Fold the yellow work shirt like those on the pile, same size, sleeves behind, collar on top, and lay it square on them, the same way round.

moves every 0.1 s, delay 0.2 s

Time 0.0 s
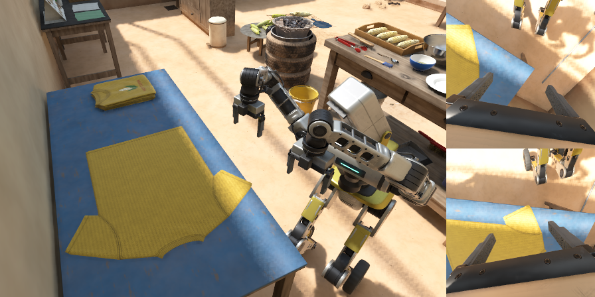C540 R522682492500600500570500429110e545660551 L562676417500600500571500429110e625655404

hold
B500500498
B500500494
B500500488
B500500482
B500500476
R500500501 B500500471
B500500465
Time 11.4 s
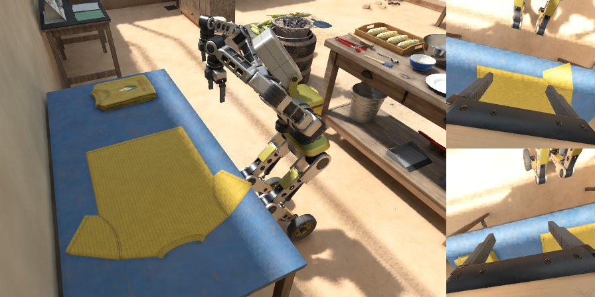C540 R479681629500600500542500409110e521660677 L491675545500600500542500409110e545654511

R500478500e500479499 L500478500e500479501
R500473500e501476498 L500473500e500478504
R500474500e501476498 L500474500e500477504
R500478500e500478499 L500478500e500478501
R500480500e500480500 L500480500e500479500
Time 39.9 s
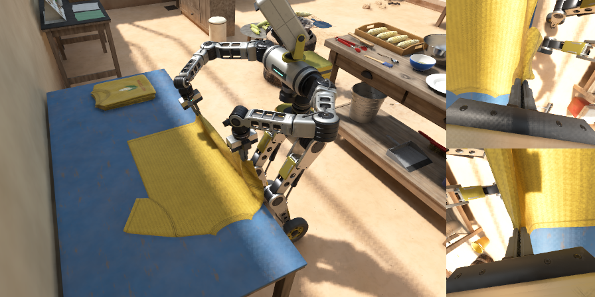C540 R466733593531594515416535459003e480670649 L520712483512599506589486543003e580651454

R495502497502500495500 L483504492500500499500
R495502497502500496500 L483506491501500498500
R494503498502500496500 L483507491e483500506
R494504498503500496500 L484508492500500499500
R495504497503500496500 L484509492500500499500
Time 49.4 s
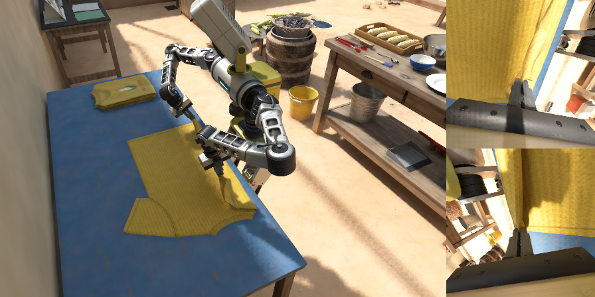C540 R458738590549584524424554464003e434672646 L495723471520598510588478542003e541657423

R498505499501500499500 L492512495503500494500
R498504498501500499500 L493512495503500494500
R499504498501499498500 L493512496503500493500
R499505499 L494513496503500493500
R499505500 L494513497503500494500
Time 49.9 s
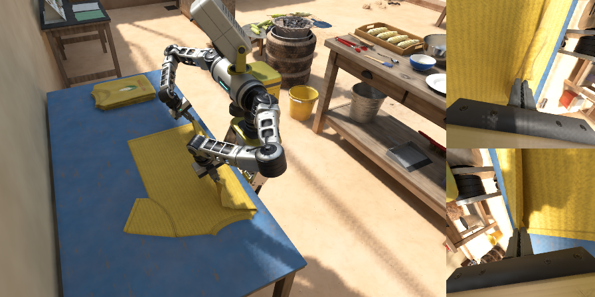C540 R457740589550583524425556464003e433673645 L492729469530594515585466541003e534659423

R499505500500500499500 L495513498503500494500
R499505499 L496513498503500494500
R499505499 L496514498502499495500
R499504500501500499500 L496514498502500495500
R499504500 L497513498503500494500
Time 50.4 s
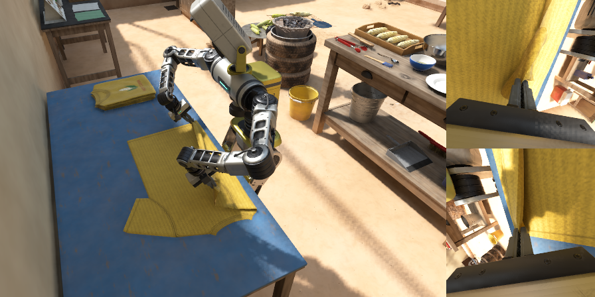C540 R457742589552582525426557464003e432675643 L489735468540589520580455539003e525662424

R499505500 L497513498503500494500
R500504500 L498513499503500495500
R500503500 L499511500502500496500
R500503499 L500508500501500497500
L499505500501500498500
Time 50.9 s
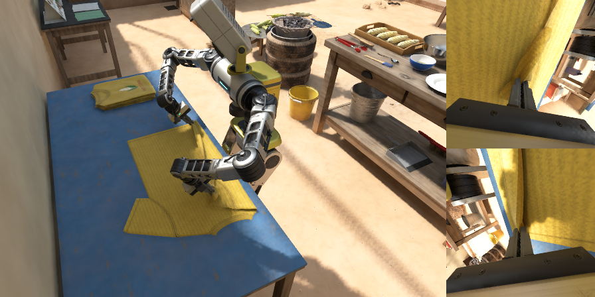C540 R456745589552581526427558464003e431676642 L487743467550583525575444536003e518666425

R500501500 L500503499
hold
L500500500
hold
R500500500500500499515 L500500500500500500514
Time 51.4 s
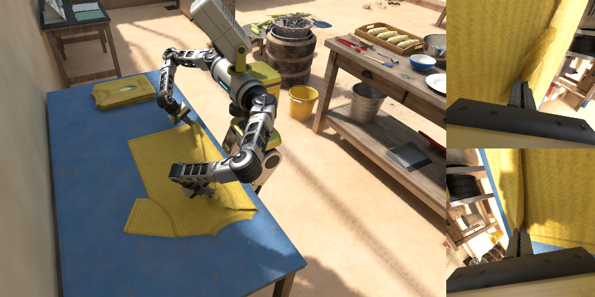C540 R456746588552581526427558464003e431676642 L487746466553581526573441535003e516668426

R502498501500500499509 L502498501500500500510
R504497502500500500513 L504497502500500500508
R505496502 L505496502e502494499
R505496502500500500520 L505496502500500500513e502494499
R505496503 L504496502e503497499
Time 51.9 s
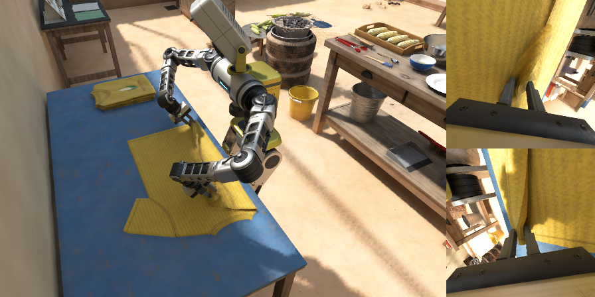C540 R457745589553581526427558464025e431676643 L488745467553581526573442536025e517668426

R505496503500500500512 L505496503500500500512
R505496502 L505496503
R504496502 L504497502
L502498501
R501499501
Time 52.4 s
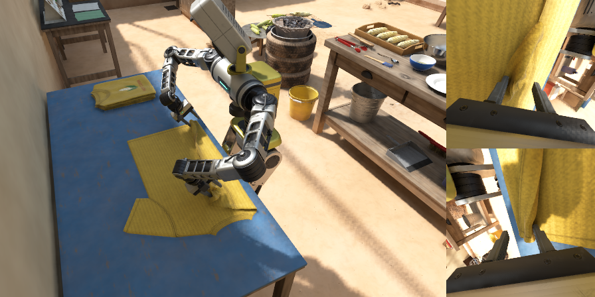C540 R460743590552581526427558464050e433675644 L490743468552581526573442536050e519666425

hold
hold
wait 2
R500501500500500501500 L501501500499500503503
R499502499499500503503 L501501499497500506510
R499502499498500505500 L500502499494500511500
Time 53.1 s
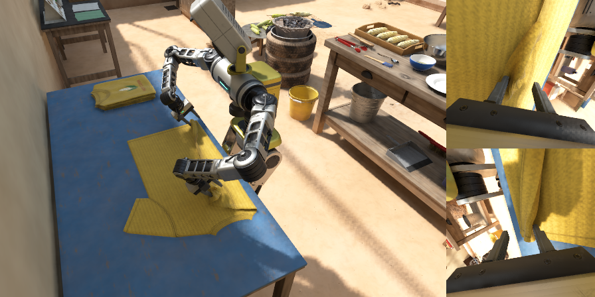C540 R460743591552581526427558464050e433675645 L491743468552581526573442536050e519666425

R498503499497500506504 L500503499492500515507
R498503499496500507500 L499503499492500517500
R498503499496500507500 L498503498492500517507
R497503499496500507500 L498503497492500516500
R497502499496500508504 L498502497493500515507
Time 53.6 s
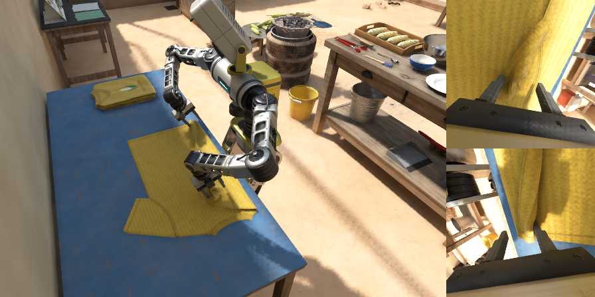C540 R460744590544587521422549461054e435674647 L491744468530594515585466541074e528664423

R496502498496500508500 L497502497494500513500
R495502498497500508500 L497502498494500512506
R495502497496500508500 L496502498494500511500
R495502497496500507500 L497502498495500511503
R496501498497500505500 L497502498496500509500
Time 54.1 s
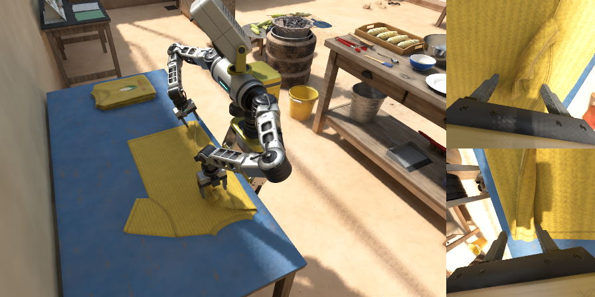C540 R457745589530594515416534459058e437673650 L489745467505600503590494544087e538664423

R497500498498500504503 L498501499497500506500
R498500499
L500500500
hold
hold
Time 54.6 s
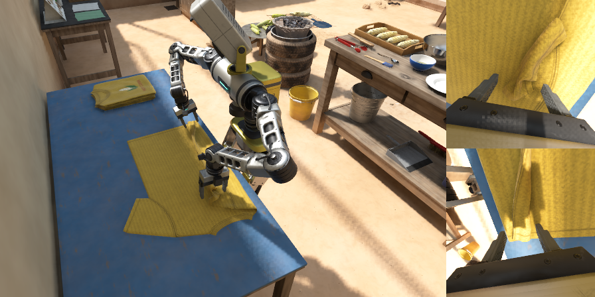C540 R456746588523597511413526457061e438672651 L488746466494600497590507544090e542665423

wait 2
R498501500500500501505
R496502499499500503518 L500501499
R494503499498500504500 L499501499
R493504499497500505514 L498501499499500501500
R491504498497500505500 L497501499
R491503498497500505513 L497501499
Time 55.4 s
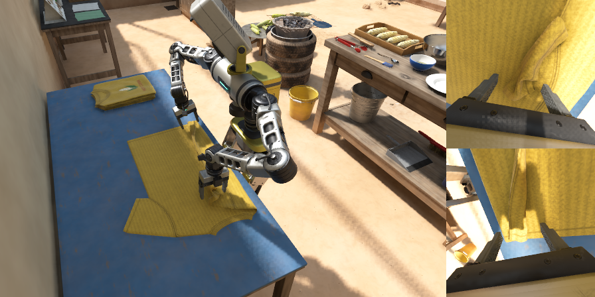C540 R454747588519598509412521457092e439672652 L488746465494600497590507544090e542665423

R490502497497500506500 L496501498
R491502497497500506504 L495500497500500501500
R491501496498500505500 L494500497
R491500496498500504500 L493500497
R491500495498500503500 L491500496499500501500
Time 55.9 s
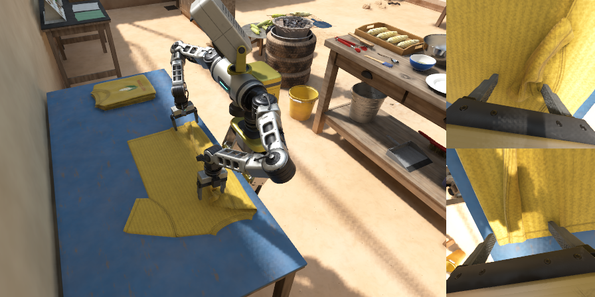C540 R449748587509600504411510456110e440672653 L485747464492600496590509544090e541665423

R491500495499500503500 L490500495e493496499
R491499495499500503500 L488500494
R491499495498500503500 L486499493500500501500
R491499495498500503500 L485499493499500502500
R491499495499500503500 L485499492
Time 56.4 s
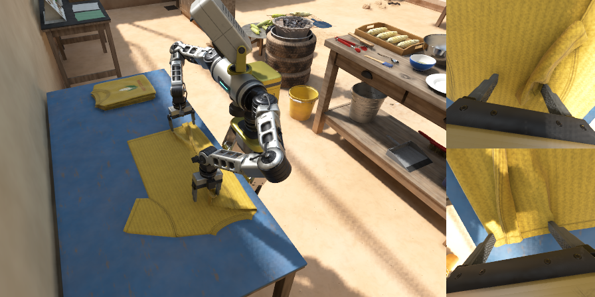C540 R444748584503600501410503456110e440672652 L480747462491599495589510544090e537664423

R491499494499500503500 L484500492
R491499494499500503500 L483500492500500501500
R492499495499500503500 L484500492500500502500
R492499495499500502495 L485500492499500502500
R492500495499501502500 L486499493
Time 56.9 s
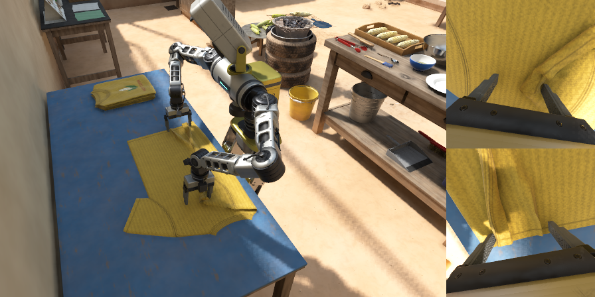C540 R439747581498600499410497456110e438673651 L471746458489599495589512543090e533664423

R491500495499500501492 L486499493
R492500496499500501500 L486500493
R492499495499500501496e496497497 L486500493
R492500495499500502500 L486500494
R491500495499500502497 L486500493
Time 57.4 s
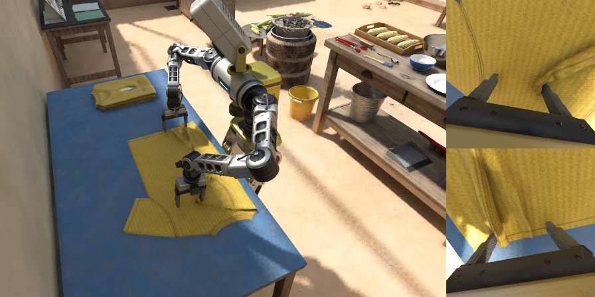C540 R435747579495600497410494456102e437673650 L465746454488599494589514543090e528664423

R492500495 L486500493e488497502
R491499495499500501497 L486500493
R491500496499500502500 L486500493
R492500496 L487500494
R494500496500500501500 L490500495
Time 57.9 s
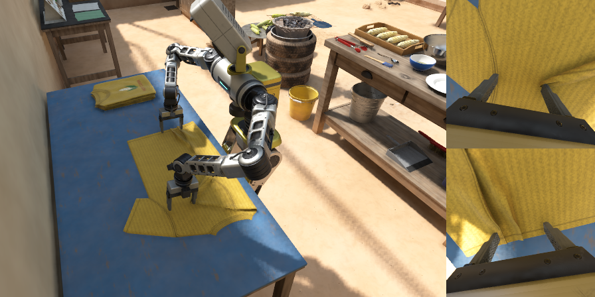C540 R430747576492600496410491456092e435673648 L456746450488599494589514543090e523663424

R496500497 L493500496
R498500499 L496500498
hold
L500500500
hold
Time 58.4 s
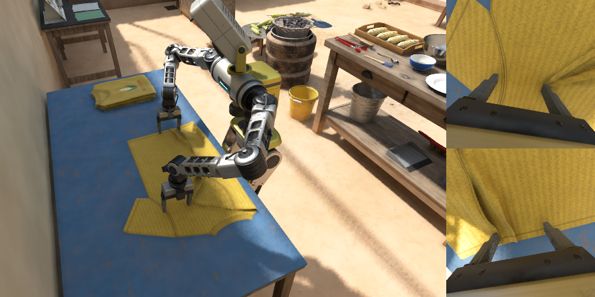C540 R428747575491599496411490456092e434673647 L452746448488599494589514543090e520663425

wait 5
L498497499
R500501500 L496493498500500500494
R501502500 L492488496
R501502500 L489486495500500500492
R502501501 L486488494
R502501501 L485491493500500500494
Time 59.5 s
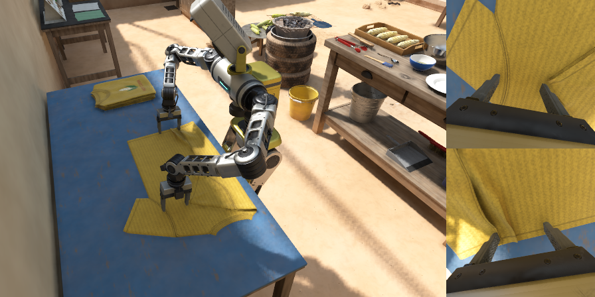C540 R428747575491599496411490456092e434673647 L451744448488599494589514543084e519662425

R503500501 L483496491501500499500
R503500502 L481499491501500498494
R504500502 L479500490501500497500
R504500502 L478500490501500498495
R505500503 L476500489501500498500
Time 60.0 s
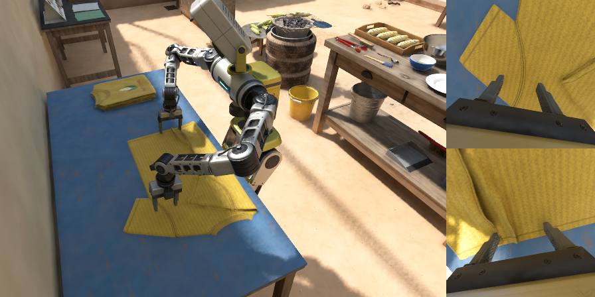C540 R429748575491599496411490456092e435673647 L442740443489599495589512544068e513661427

R506500503 L476500489501500498497
R506500503 L480500491
R505501503 L486500493500500499500
L492500496
R501500500 L497500499
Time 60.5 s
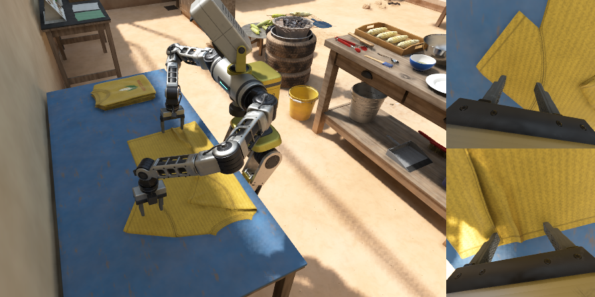C540 R432748576491599495411490456092e436673648 L431740438493600497590507544060e502663432

hold
hold
R500498500500500500497 L499500499
R500496500500500500495 L497500498
R499493500 L496500498
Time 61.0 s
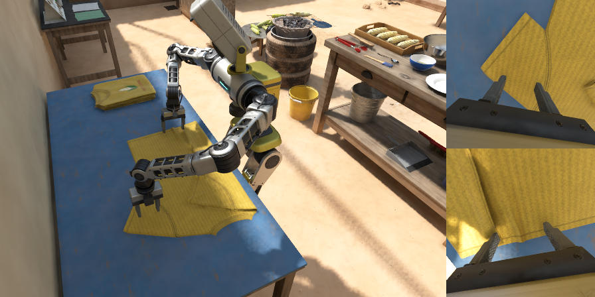C540 R433748577491599496411490456092e436673649 L428740437494600497590507544060e500664433

R499491499500500500497 L495500498500500500497
R498489499 L494500497
R496488498500500500495 L493501496500500499496
R495490497 L492501495
R493493496500500500494 L491501495
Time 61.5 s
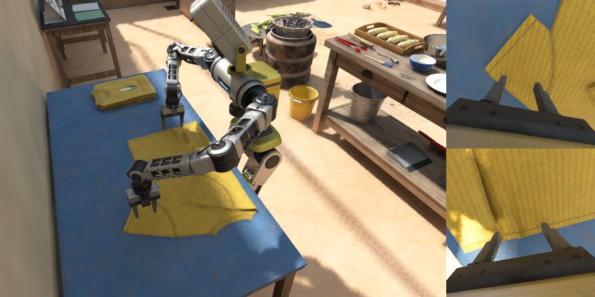C540 R432743577491599496411490456079e436672649 L425739435494600497590507544054e498664434

R487497494500500499500 L492501495501500500500
R482500492501500498494 L492501496501500500496
R476500489 L492501495
R471500486501500499495 L492502496
R466500483501500498500e484499480 L494502496500500499500
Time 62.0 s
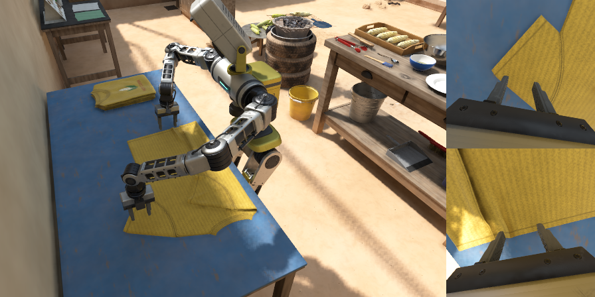C540 R425741574493600496410492456067e434671647 L421740433495600498590506544050e493666437

R462500482501500498494 L494502497500500499496
R460500481 L494502497
R461500481500500499494 L495503497500500500497
R462500482501500498500 L495503497
R464500483501500498494 L495503497
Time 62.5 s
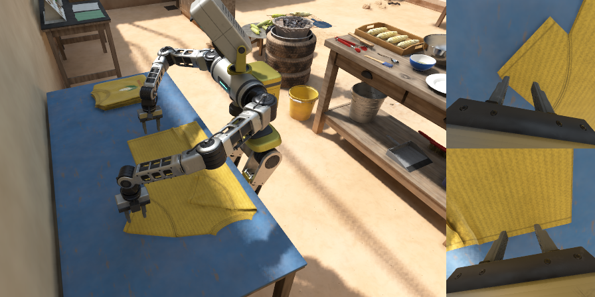C540 R408741565495600498410495456056e426672636 L417741431496600498590505544046e489668441

R469501485 L496503498500500499500
R474501487500500499496 L497503498500500499497
R481501490501500499500 L497503499
R486503493 L498505499
R490508496500500500500 L498508500
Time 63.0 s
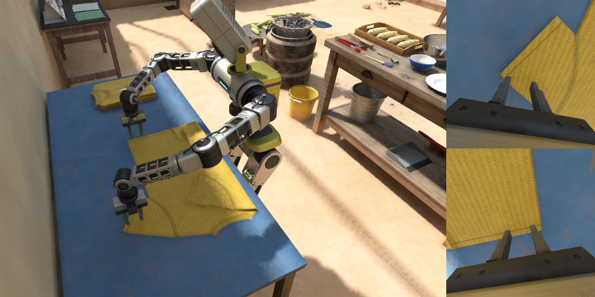C540 R390741557499600499410499456040e420674622 L415743430497600498590504544040e485670444

R492513497 L498510500
R495516497 L499511499501500499500
R497515498 L500510499
R498511499 L500508500
R499508500 L499506500
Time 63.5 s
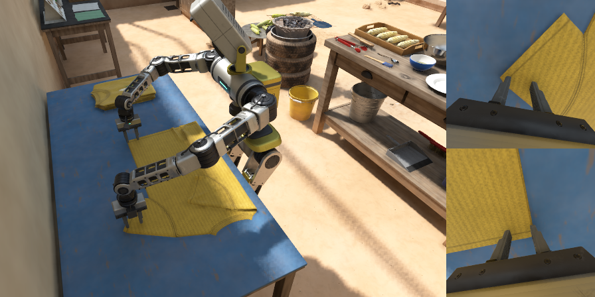C540 R385747554500600500410500456040e418676616 L414748429498600499590502544040e483673447

R500505501 L499505500
R500504501 L500504500
hold
R500502500 L501503499
hold
